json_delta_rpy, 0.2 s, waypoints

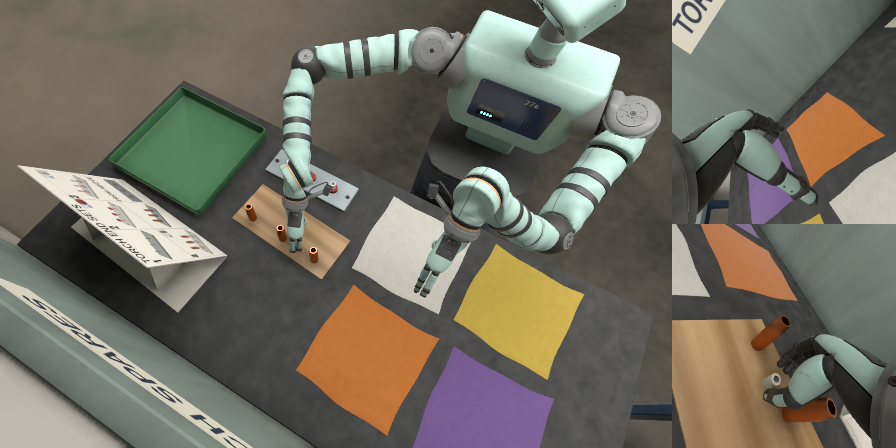R 546 -347 39, 0 1 -100, 94 34 0, 33, tips 12 17 104, 18 62 105, 4 62 106. L 552 -19 267, 0 0 -100, -100 0 0, 81, tips 13 10 103, 18 -89 104, 3 -89 105. Base. Camera 874 -79 1028, -38 -19 -91, -47 88 2

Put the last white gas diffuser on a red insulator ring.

{"right": {"position": {"x": -0.1, "y": -0.5, "z": -9.9}, "rotation": {"roll": -0.1, "pitch": -0.1, "yaw": 0.0}, "thumb": {"thumb_x": 0.1, "thumb_y": -0.2, "thumb_z": 0.0}, "index": {"index_x": -0.1, "index_y": 0.2, "index_z": 0.8}, "middle": {"middle_x": 0.0, "middle_y": 0.1, "middle_z": 0.0}}, "left": {"position": {"x": 0.0, "y": 0.2, "z": -0.1}, "rotation": {"roll": -0.1, "pitch": 0.0, "yaw": 0.0}}}
